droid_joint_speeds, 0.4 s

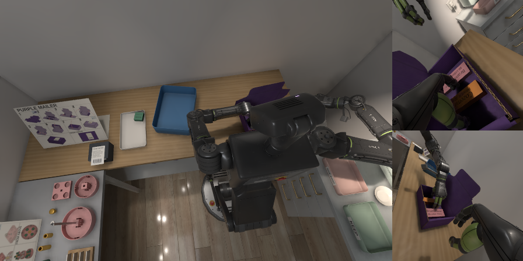R joints 94 114 -106 113 -46 52 106, 301 -411 189, 18 21 -96, 61 75 27, 30, tips 15 25 125, 23 69 125, 6 69 125, -10 40 66, -21 39 59. L joints 57 7 -91 92 49 -49 0, 362 -158 26, 14 0 -99, -5 100 0, 75, tips 15 -1 124, 24 -91 125, 6 -92 125, -10 -40 63, -21 -39 59. Torso joints 465. Base. Camera -154 277 1130, 41 -3 -91, -15 -99 -3

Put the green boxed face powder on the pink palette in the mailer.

[0.00, 0.00, 0.00, 0.00, 0.00, 0.00, 0.00, 0.69, 0.000, 0.000, 0.000, 0.000, 0.000, 0.000, 0.000, 0.000, 0.000, 0.000, 0.000, 0.000, 0.000, 0.000, 0.000, 0.26, 0.02, 0.20, 0.31, 0.21, -0.35, 0.13, 0.23, 0.000, -0.002, 0.000, 0.000, 0.000, 0.000, 0.000, 0.002, 0.000, 0.000, 0.000, 0.007, 0.000, 0.000, 0.000, 0.000, 0.000, 0.000, 0.000]
